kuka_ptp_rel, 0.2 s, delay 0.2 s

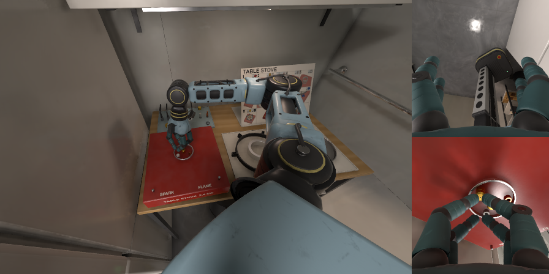R joints 86 73 -88 115 97 -82 -147, 417 -268 952, -3 19 -98, -99 -14 0, 3, tips 18 -9 131, 19 10 131, -19 10 131, -19 -9 131. L joints 76 142 -46 133 -61 109 -34, 155 460 1133, -4 7 -100, 83 -55 -7, 112, tips 19 66 131, 19 -66 131, -19 -66 131, -19 66 131. Torso joints 696. Base. Head -50 47. Camera 101 -60 1396, 44 -52 -74, -76 -64 0

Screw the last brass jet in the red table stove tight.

R: PTP_REL {A1 2.28, A2 0.15, A3 -2.42, A4 2.30, A5 -5.13, A6 0.42, A7 27.63}
R: GRIP(3.7)
L: PTP_REL {A1 -0.07, A2 -0.07, A3 0.12, A4 -0.10, A5 0.06, A6 0.07, A7 0.02}
